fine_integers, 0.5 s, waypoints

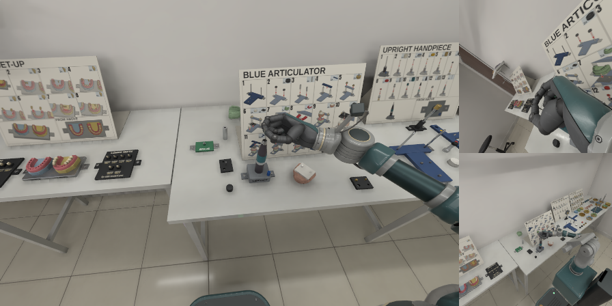R 469 -130 198, -21 98 -6, 98 22 1, 0, tips 18 39 106, 20 51 108, 6 45 64, -10 42 57, -21 41 52. Base. Head -6 49. Camera 130 -12 520, 65 -6 -75, -10 -100 0
46893,-13024,19828,-10805,-13534,-10299,0,1810,3897,10613,1979,5093,10792,643,4471,6409,-1028,4193,5735,-2143,4099,5211,0,0,0,-984,8512

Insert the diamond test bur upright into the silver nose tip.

47111,-13297,19285,-10112,-12655,-10723,0,1932,4309,10405,2010,4666,10507,643,4473,6401,-1047,4214,5711,-2103,4099,5204,3,3,2,-976,8513
